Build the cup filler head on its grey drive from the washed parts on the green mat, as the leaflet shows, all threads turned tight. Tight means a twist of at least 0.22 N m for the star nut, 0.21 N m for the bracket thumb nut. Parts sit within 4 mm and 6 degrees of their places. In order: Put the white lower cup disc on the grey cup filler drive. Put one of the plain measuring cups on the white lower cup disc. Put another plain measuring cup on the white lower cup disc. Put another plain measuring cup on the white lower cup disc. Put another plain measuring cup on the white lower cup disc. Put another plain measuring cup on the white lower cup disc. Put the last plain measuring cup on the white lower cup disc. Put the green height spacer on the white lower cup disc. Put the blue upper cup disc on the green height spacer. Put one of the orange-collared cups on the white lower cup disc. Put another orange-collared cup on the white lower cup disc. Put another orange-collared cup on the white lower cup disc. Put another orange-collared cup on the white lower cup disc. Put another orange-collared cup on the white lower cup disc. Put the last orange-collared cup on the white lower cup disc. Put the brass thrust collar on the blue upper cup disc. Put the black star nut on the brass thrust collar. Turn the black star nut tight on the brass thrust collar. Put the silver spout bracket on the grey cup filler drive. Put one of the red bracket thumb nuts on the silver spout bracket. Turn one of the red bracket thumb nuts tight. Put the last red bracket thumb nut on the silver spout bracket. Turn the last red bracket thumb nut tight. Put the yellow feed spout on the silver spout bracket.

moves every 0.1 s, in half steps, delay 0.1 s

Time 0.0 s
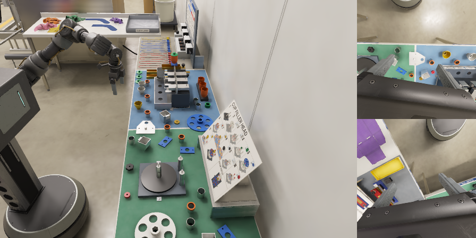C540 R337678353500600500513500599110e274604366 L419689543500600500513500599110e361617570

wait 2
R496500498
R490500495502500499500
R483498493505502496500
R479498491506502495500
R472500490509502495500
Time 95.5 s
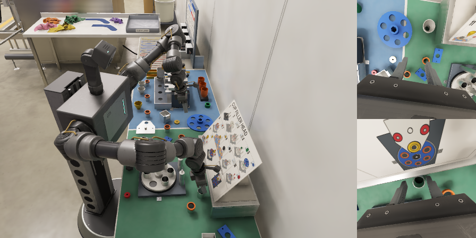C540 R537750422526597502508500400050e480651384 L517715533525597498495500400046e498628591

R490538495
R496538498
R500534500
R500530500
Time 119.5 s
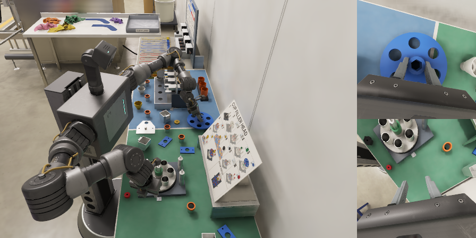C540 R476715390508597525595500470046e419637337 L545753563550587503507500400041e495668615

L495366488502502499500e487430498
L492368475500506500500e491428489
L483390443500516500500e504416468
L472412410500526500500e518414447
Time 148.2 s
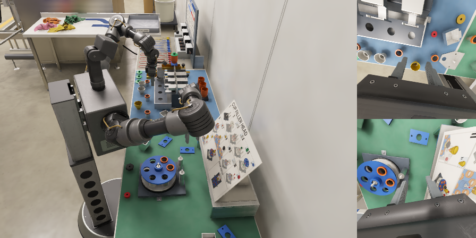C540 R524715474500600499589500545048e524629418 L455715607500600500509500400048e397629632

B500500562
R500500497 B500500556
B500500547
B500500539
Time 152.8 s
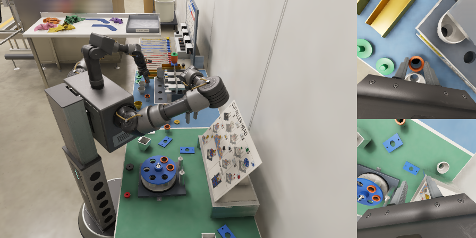C540 R523715507500600500574500567048e537629450 L443756678521597515556500417039e378665639

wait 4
L499498498
hold
hold
hold
L500474500
L500446500e487476498
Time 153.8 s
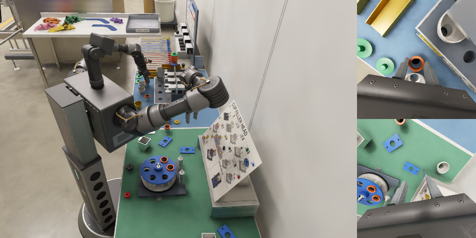C540 R523715507500600500574500567048e537629450 L443754678521597515556500417039e378664639

L500410494500502500500e485458495
L504392483500506500500
L516394457500516500500
L528410428500528500500
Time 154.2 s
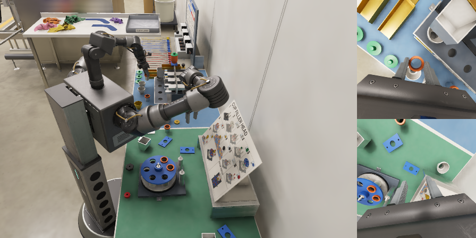C540 R523715507500600500574500567048e537629450 L444735674523596514552500415039e375654638

L538442403498538501500
L543468388498544501500
L545484381498546501500
L545490381500546500500
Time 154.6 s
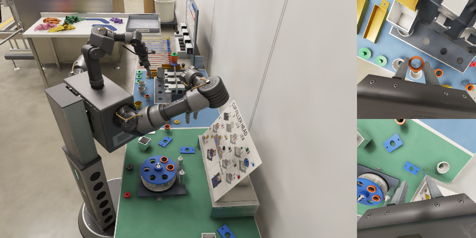C540 R523715507500600500574500567048e537629450 L452726653525597507526501404039e376647636

L547492377499548498500e532480488
L544492377497548500500
L546492376498548501500
L547492377500546500500
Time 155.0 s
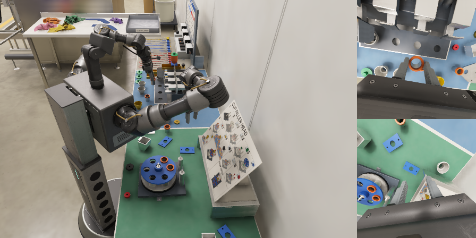C540 R523715507500600500574500567048e537629450 L462725629526597499493500400039e384643633

L544492380500546500500
L544492380497546500500
L542492381497546500500
L540492388500542500500e565482465
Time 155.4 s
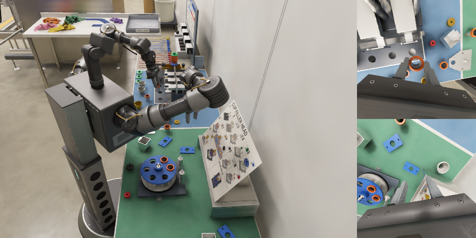C540 R523715507500600500574500567048e537629450 L470723607524597491465500406039e393642629

L530494410500534500500e555486468
L521494436500526500500e538490477
L511496470e519496489
L504498489e506498495
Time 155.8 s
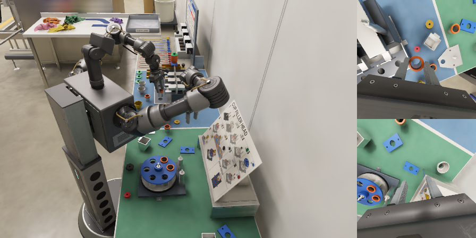C540 R523715507500600500574500567048e538629450 L476722590522597486445500416039e405639623

hold
hold
hold
B498500500
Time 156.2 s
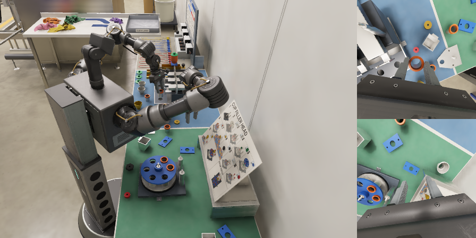C540 R523715507500600500574500567048e537629450 L476722590522597486445500416039e405639623

B492500498
B483500494
B473500490
B464500487
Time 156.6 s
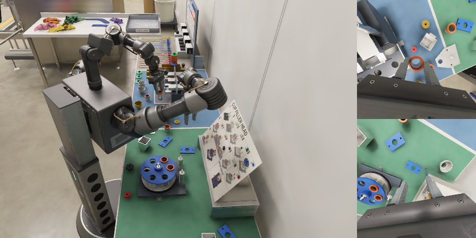C540 R520715503500600499575501566048e535629446 L474723586521597486445500417039e403639620

L496496495 B456501484
B449501481
B443501481
B439501480
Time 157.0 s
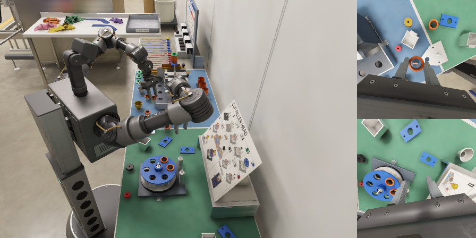C540 R504715479500600500578500562048e514629421 L462722565521597485440500420039e393639603

B434501477
R496498495 B433502476
L499498498 B432502476
B432502477
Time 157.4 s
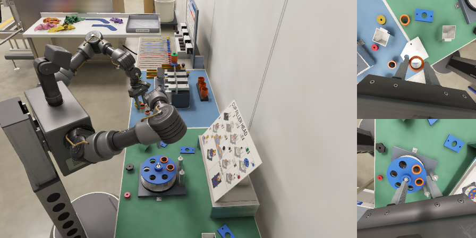C540 R481715451500600500583500556048e487630392 L446722540520597483434500425039e380639583

B432501478
B435501479
B438501479
B443501479
